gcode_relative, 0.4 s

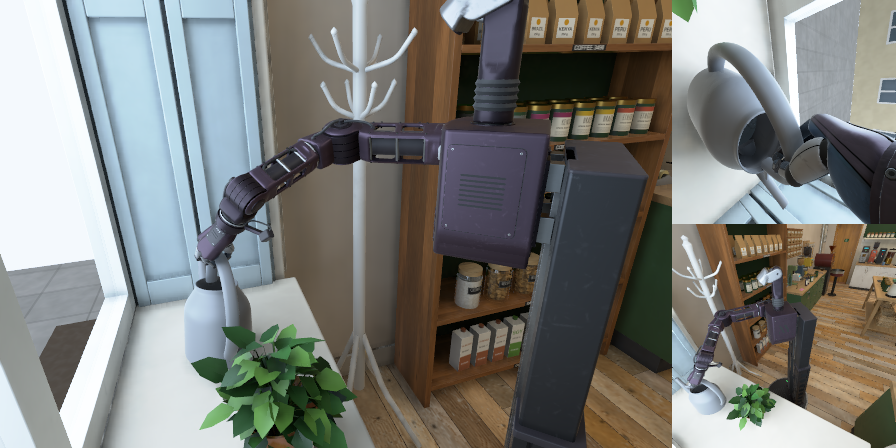R 573 116 251, 36 -52 -77, 48 81 -32, 0, tips 13 35 102, 18 41 104, 4 40 104, -11 57 101, -23 40 92. Camera -22 705 657, 43 -82 -37, -89 -45 -2

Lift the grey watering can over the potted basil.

G91 G1 X3.4 Y-3.2 Z-12.6 A-0.9 B-0.4 C0.4 S0.0
